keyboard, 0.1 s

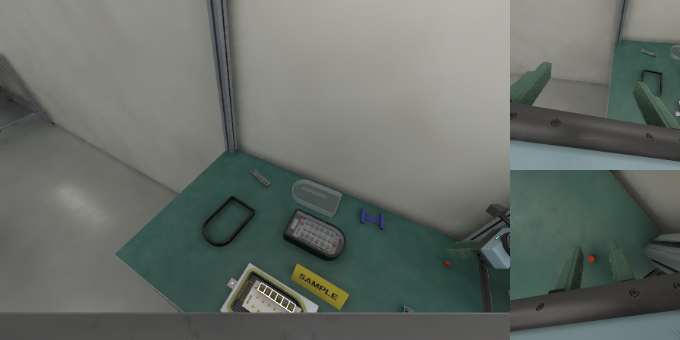R 564 589 261, -21 91 36, 87 1 49, 33. L -447 153 290, 29 55 78, 84 24 -48, 110. Base. Head 0 46. Camera 649, 0 72 70, 100 0 0

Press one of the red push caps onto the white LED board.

-
